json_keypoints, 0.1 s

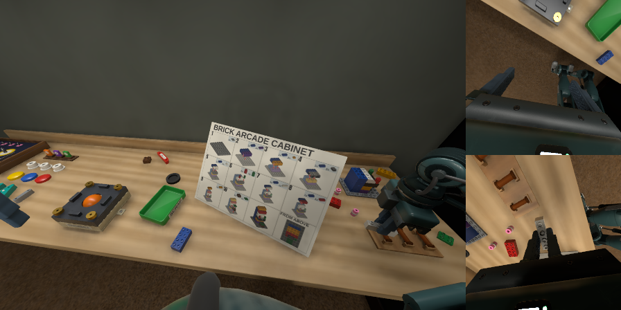R 283 -433 955, 0 0 -100, -87 50 -1, 14. L 321 399 1102, 1 -1 -100, 0 -100 1, 110. Base. Camera 116 -12 1355, 80 -11 -59, -14 -99 0
{"right": {"points": [283.0, -432.8, 1075.5, 298.4, -441.9, 955.6, 268.5, -424.9, 955.4]}, "left": {"points": [319.3, 399.9, 1222.1, 320.6, 333.7, 1102.8, 320.5, 463.7, 1101.5]}, "base": [0.0, 0.0, 0.000]}

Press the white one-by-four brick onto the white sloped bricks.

{"right": {"points": [324.8, -463.8, 1090.7, 334.7, -474.1, 970.8, 315.6, -454.6, 970.6]}, "left": {"points": [319.4, 399.9, 1222.1, 320.7, 333.7, 1102.8, 320.6, 463.7, 1101.5]}}
